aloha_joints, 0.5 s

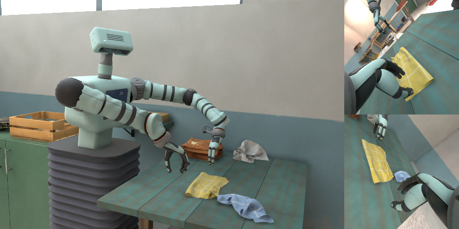R joints 87 79 -94 115 78 -39 45, 499 -219 934, 0 0 -100, 83 55 0, 31, tips 13 18 105, 18 61 105, 3 61 106. L joints 76 52 -80 79 135 -55 -44, 542 125 875, 1 -3 -100, -10 99 -3, 38, tips 13 -14 105, 18 -64 106, 4 -64 105. Torso joints 250. Base. Camera 920 -1264 1324, -38 91 -16, 92 39 3
[1.331, 0.901, -1.397, 1.374, 2.350, -0.961, -0.770, 0.47, 0.013, -0.014, 0.105, 0.018, -0.064, 0.106, 0.004, -0.064, 0.105, 1.512, 1.373, -1.634, 2.008, 1.366, -0.674, 0.787, 0.38, 0.013, 0.018, 0.105, 0.018, 0.061, 0.105, 0.003, 0.061, 0.106, 0.250, 0.000, 0.000, 0.000]

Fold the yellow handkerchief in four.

[1.289, 0.809, -1.371, 1.241, 2.375, -1.012, -0.861, 0.50, 0.012, -0.013, 0.105, 0.018, -0.066, 0.106, 0.004, -0.066, 0.105, 1.512, 1.373, -1.634, 2.008, 1.367, -0.675, 0.786, 0.38, 0.013, 0.017, 0.104, 0.018, 0.061, 0.105, 0.003, 0.061, 0.106, 0.250, 0.000, 0.000, 0.000]
